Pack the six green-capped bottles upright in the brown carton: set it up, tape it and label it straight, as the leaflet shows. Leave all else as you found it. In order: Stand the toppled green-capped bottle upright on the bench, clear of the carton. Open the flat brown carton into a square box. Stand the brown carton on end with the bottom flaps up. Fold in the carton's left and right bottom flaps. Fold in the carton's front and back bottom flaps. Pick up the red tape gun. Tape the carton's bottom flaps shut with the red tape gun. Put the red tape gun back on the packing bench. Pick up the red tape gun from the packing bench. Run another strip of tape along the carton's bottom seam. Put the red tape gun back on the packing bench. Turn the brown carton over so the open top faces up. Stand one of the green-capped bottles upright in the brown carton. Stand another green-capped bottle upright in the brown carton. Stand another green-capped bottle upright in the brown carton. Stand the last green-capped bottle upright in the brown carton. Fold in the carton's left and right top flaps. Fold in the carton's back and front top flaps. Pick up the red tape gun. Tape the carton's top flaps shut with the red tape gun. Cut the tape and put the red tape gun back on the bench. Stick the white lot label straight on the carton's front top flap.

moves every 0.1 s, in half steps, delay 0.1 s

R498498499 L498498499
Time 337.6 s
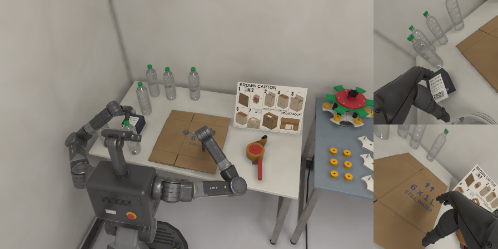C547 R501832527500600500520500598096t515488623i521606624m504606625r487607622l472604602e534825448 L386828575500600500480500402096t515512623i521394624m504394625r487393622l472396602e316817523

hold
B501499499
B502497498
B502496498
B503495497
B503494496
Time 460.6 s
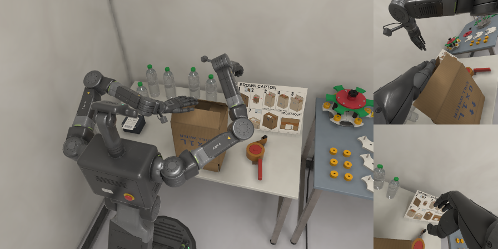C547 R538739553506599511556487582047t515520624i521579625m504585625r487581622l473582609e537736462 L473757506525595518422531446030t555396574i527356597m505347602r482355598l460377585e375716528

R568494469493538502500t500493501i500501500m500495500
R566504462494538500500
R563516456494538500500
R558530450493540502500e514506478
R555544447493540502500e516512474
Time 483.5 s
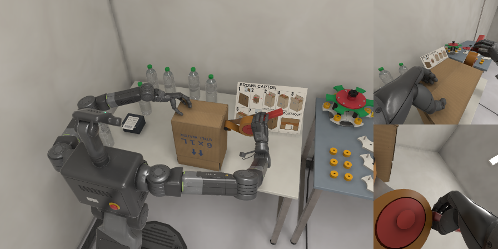C547 R570768512534500594461409514017t509526625i521556624m504559624r487561622l472562610e536750405 L475772534550580467431514429051t521483624i521418625m504417625r490406621l473415609e356751524

R494456500t510537485r500493497
R494458500t510537485
R494460500500500497500t511537485l500495499
R493468502496500486500r501493497
R492474504492500475500t512537485l499495499
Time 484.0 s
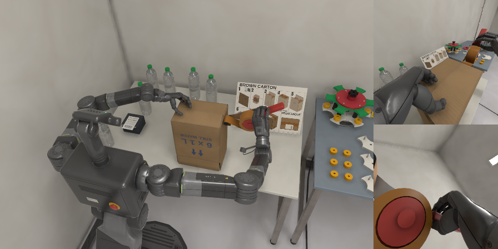C547 R570759512534500594460410515017t510527625i521557623m504560625r487562622l472562610e535748400 L475772534550581468431514429051t520483624i521418625m504417625r490406621l473415609e356751524

R493478502490500468500l499496499
R492478501490500465500m500495498r500495498l499498499
R492478501489500467500i500492498l499499500
R483472504489500467500
R469464508490500465500i499489496m500493498 Lr498501500
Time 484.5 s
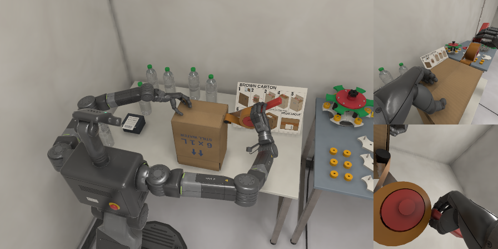C547 R568754513534498594436426522016t515530625i521561624m504561625r487561621l472559609e535747398 L476772534550580468431514429051t520483624i521418625m504417625r490406621l473415609e356751524

R458458512490498465500
R454454514490498465500
R454454514490500465500
R454454514488500464500i499488496l501499499
R454456514489498467500
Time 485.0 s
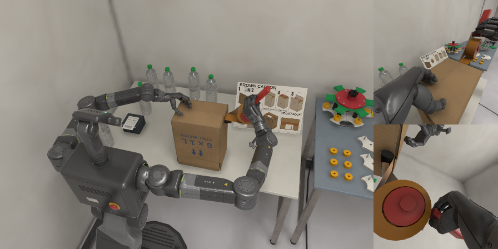C547 R559744516533496594416454527016t515530625i521562625m504561625r487561621l471560609e534746394 L475772534550580467430514430051t520483624i521418625m504417625r490406621l473415609e356751524

R454454514489498467500
R454456514490500465500t505533486i500487496l501498500
R453456513488500464500
R453460513488500464500
R452466514490498465500 Lr498502501
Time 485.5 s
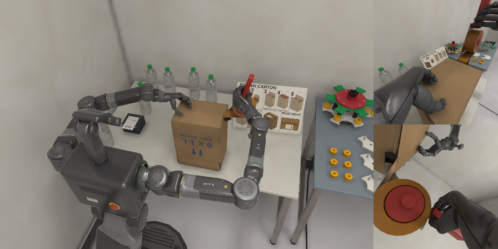C547 R547733519531495595406487530016t516531625i521563625m504561625r487560621l472559609e534745393 L475772534550580467430514430051t520483624i521418625m504417625r490406621l473415609e356751524

R450476516490500465500i499484494m500492496l500501500
R447488516488500464500
R445498516487500463500t501531487l500501500 Lr498501501
R443504518488500464500e501482514 Le503504500
R441510521487500463500
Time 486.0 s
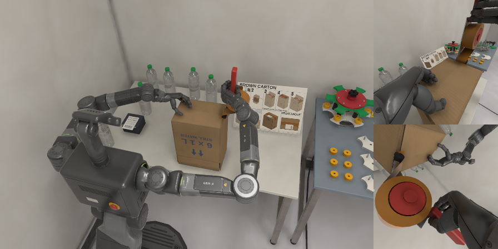C547 R535727523529494595407521530016t518532624i521564626m504561625r487558620l472559609e535742397 L475772534550580467430514430051t520483624i521418625m504417625r490405621l473414609e356751524

R442514519487500463500 Lt495506501r498501500
R444506520488500464500 Lr498500500
R443502518488500464500 Lr497501500
R443500518489498467500t501531487r501498500l500499500
R449502514492500475500e498470521
